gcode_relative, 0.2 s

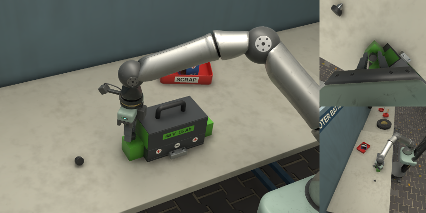R 472 449 923, 0 0 -100, 74 -67 0, 30. Camera -519 916 1918, 68 -39 -63, -45 -89 6

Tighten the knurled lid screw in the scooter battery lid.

G91 G1 X-2.5 Y1.3 Z0.0 A0.1 B-0.2 C25.4 S39.2
